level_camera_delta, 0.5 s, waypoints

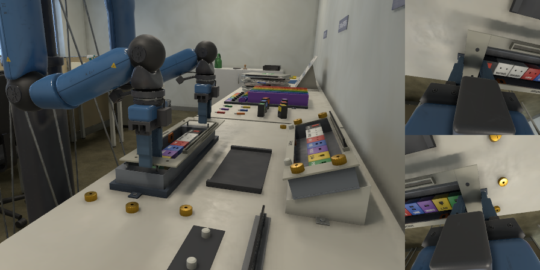R -111 236 646, 1 100 0, -29 0 -96, 40. L 11 237 1055, 0 100 0, -28 0 -96, 40. Base. Camera 1118, 0 27 96, 100 -2 0

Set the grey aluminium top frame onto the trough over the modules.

R477501507500500500494 L477501507500500500494 B500500500
